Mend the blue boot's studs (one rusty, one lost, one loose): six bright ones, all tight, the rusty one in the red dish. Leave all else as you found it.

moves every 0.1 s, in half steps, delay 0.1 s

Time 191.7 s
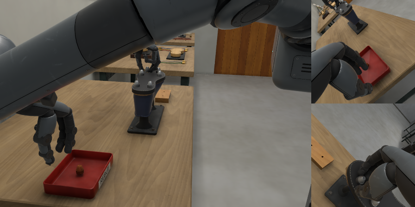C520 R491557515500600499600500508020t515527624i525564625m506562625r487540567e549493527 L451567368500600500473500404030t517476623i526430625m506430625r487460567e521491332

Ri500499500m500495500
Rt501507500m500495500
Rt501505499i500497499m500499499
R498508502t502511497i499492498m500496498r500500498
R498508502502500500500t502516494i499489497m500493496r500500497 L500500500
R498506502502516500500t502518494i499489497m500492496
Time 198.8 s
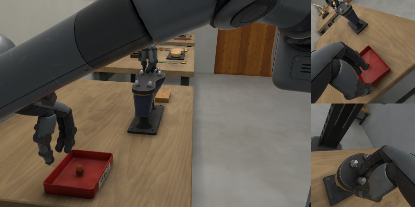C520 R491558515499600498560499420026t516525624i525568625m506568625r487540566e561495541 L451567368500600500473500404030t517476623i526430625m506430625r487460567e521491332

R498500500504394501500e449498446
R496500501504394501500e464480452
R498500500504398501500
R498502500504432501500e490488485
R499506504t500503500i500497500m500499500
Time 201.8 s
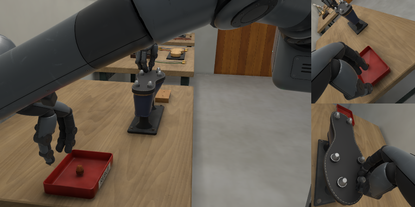C520 R491558515500600501427501432010t516533623i525561625m506558624r487542557e587478552 L451568368500600500473500404030t517476623i526430625m506430625r487460567e521491332

R503504496498550500500
R503504496500550500500e509478493
R503504494498552498500e515512508
R503504494498554500500e516536518
R503504494498554500500
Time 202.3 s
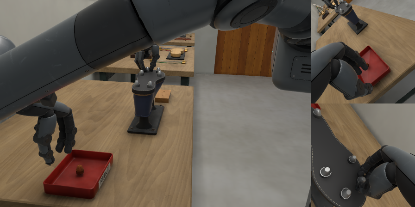C520 R492558515501600501404501473010t516533624i525561625m506558624r486543556e590472551 L451568368500600500473500404030t517476623i526430625m506430625r487460567e521491332

R501504494498562500500 L500500498
R499504492500580500500
R499504492500596500500
R497504492498604500500
R495504493498606500500e419502468
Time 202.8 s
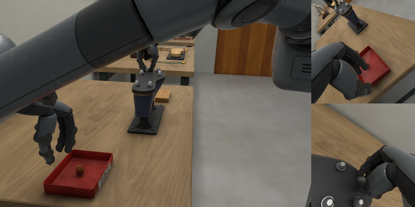C520 R492558515501600500410501545010t516533624i525561625m506558624r486543556e587478552 L451567368500600500473500404030t517476623i526430625m506430625r487460567e521491332

R495504495500606500500e412496455
R495504495502606500500
R493504495502606498500m500493497 L498502498
R494504497500594498500t503511497i499494498m500495498e431510450
R496502497500554500500t502502500i500499500m500498500
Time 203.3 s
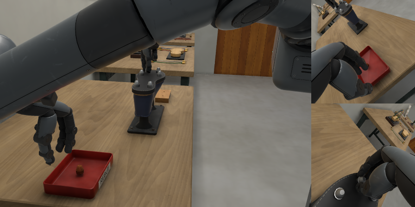C520 R491558515501600500487500599010t515533623i525560624m506559625r486543556e565479541 L451567367500600500473500404030t517476623i526430625m506430625r487460567e521491332

R498500496500518502500t502499500i500501500m500499499
R500500498500504502500t502498500i500502500m500500499 L500500502
R500500498t501498500i500502500m500500499
Rt501497500i500503500m500501499
Rt500494500i501507500m500506499r500499502
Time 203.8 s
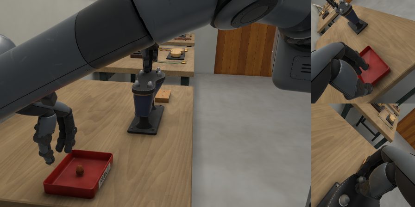C520 R491558514500600500503500600015t516531624i525563625m506562625r486543556e561479537 L451567368500600500473500404030t517476623i526430625m506430625r487460567e521491332

Ri501508500m500507499r500499505
Rm500507500r500499505
R500500502500488500500i500501500m500503500r500499505
R502498500500452500500t501500500i500498500m500500501r500499505
R502498500500418502500m500498500r500499505
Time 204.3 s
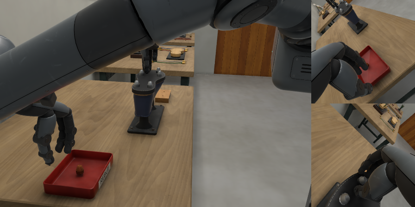C520 R490558514500600500494500600028t516526624i526570625m506570624r487541562e561479537 L451568367500600500473500404030t517476623i526430625m506430625r487460567e521491332

R504498501500404502500e570488545
R506500501500402502500m500499500
R504500499498400502500
R502502500498412502500e573500533
R500506502500450502500
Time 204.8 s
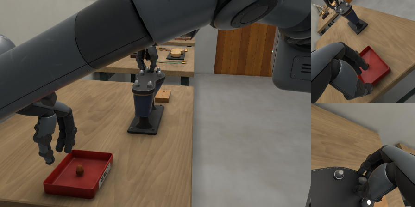C520 R491558514500600500419500558026t517526624i525568625m506568625r487540566e580478549 L451567368500600500473500404030t517476623i526430625m506430625r487460567e521491332

R500508500t500504500i500496500m500496500
Rt500505500i500495500m500495500
Rm500495500 L500502498
R498508502t501506500i500495500m500495500
Rt501506500i500495500m500500499
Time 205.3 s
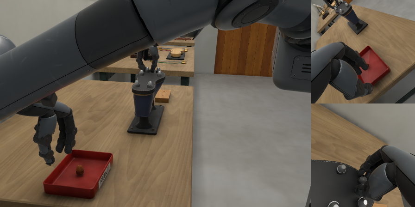C520 R491558514500600500411500546020t516527624i525564625m506564625r487540566e584478551 L451568367500600500473500404030t517476623i526430625m506430625r487460567e521491332

Rt501507499i500495500 L498500502
R500508502t501508499m500501499
Rt501508499i500500499
hold
Rt501509497i499494498m500496499
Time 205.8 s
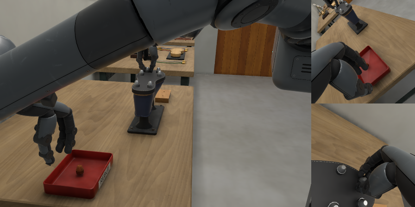C520 R491558514500600500411500546013t516533624i525561625m506565624r487540566e584478551 L451568367500600500473500404030t517476623i526430625m506430625r487460567e521491332

Rt503522491i499485496m500489496r500500497
Rt505534483i498479492m500483492
Rt505534482i498480491m500483492r500500497
Rt505535482r500500497
Ri499482492r500500497
Rm500483492
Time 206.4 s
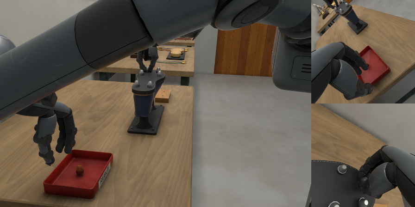C520 R491558513500600500411500546007t516536623i524557624m506563624r487540563e584478551 L451568367500600500473500404030t517476623i526430625m506430625r487460567e521491332

Rr500500497
R501506506
R501508510
R504508512500510498500r500501498
R504510512500536498500
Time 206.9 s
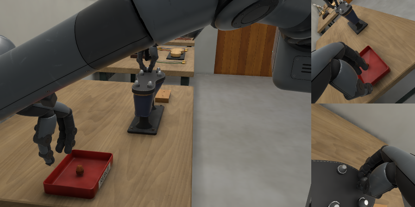C520 R491558513499600500411499546007t516537623i524557624m506563624r487540559e584478551 L451568367500600501473500404030t517476623i526430625m506430625r487460567e521491332

R503510510500560498500
R503510510500572498500t506533483r500501499
R505510509500574498500e444500471
R507510509500572498500t510533483i499486494m500480491r500501499e446500469
R509510511499574496500e448506468 L501496504
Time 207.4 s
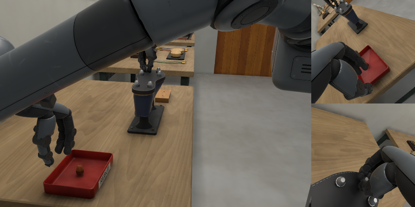C520 R490558513499600500449500586006t511537622i524554623m506565624r487542557e573478546 L451568367500600500473501404030t517476623i526430625m506430625r487460567e521491331

R511510509499574496500t513533483m500479490e450510468
R513510506501564496500
R515510506502538498500 L504498503
R517510504500516498500 L506498501
Rt506530484i499489494m500481491
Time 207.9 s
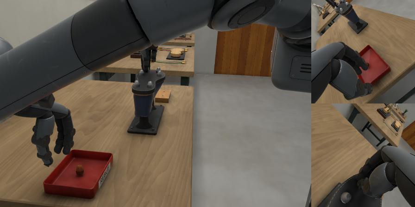C520 R489558514498600500494500600001t516540621i524549622m506566625r486542557e562480539 L450568367500600500473501404030t517476623i526430625m506430625r487460567e521491332

hold
R517510504499500496500t504521491i499493497m500486495
R513506504499496496500t501505498i500498499m500496499
R509502505501494496500t500499500i500501500m500501500
R509500505502496498500t500499500i500502500
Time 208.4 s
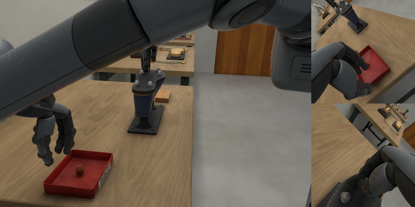C520 R489557514499600500492500600002t515539622i524549621m506567625r486542557e563480539 L450568367500600500473501404030t517476623i526430625m506430625r487460567e521491332

Rt500499500i500503501m500501500 L502496502
R509498507t500498500i500504501m500502500
R509498505t501491500i501513502m500506499r500499502 L504496499
R509498505t501487501i502519503m500506499r500499505
Ri502523503m500503499r500498506
